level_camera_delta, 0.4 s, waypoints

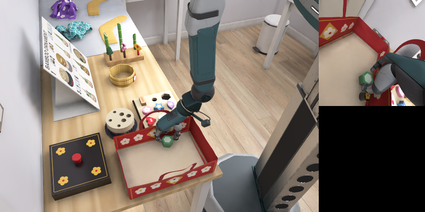R 32 739 564, -1 100 3, -98 0 -20, 29, tips 15 16 124, 15 78 125, 7 44 74. Base. Camera 780, 0 71 70, 100 0 0

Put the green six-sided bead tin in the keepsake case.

R500510498500500500501t500500500i500500500m500500499 B500500500
